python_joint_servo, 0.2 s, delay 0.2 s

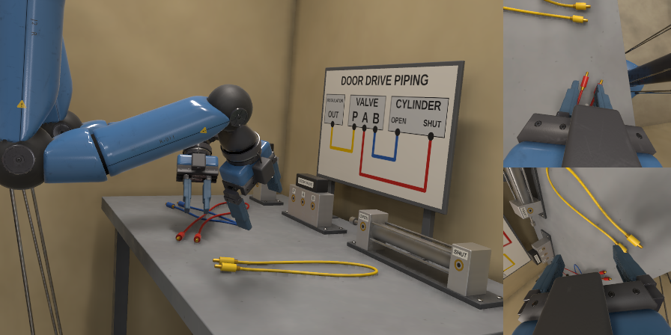R joints 5 -10 123 24 -83 62, 466 -155 130, 48 37 -79, -73 -33 -60, 94. L joints -1 4 98 37 -108 -94, 429 83 74, -16 -56 -81, -96 27 0, 32. Torso joints 800. Base. Camera 26 -1034 321, 43 90 -13, 90 -42 7
right.servo_j([0.081, -0.180, 2.141, 0.425, -1.454, 1.079])
right.gripper.move(0.094)
left.servo_j([-0.018, 0.078, 1.702, 0.640, -1.888, -1.649])
left.gripper.move(0.032)
torso.move(0.800)
base.move(0.000, 0.000, 0.000)

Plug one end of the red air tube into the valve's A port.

left.servo_j([-0.033, 0.106, 1.647, 0.643, -1.905, -1.715])
left.gripper.move(0.035)
